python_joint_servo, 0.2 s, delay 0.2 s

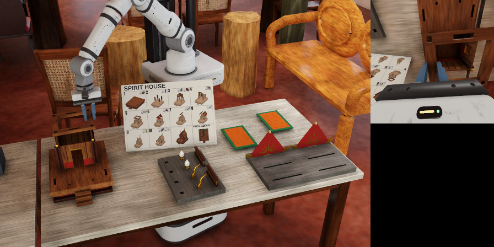R joints 70 41 90 0 49 -56, 261 -559 241, 0 0 -100, -25 -97 0, 23. Torso joints 608. Base. Camera 1730 -994 1105, -73 44 -52, 53 85 -2
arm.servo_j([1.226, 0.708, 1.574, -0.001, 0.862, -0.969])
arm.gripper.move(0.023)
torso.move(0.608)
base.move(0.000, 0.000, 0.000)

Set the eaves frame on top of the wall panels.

arm.servo_j([1.227, 0.720, 1.557, 0.004, 0.859, -0.960])
arm.gripper.move(0.000)
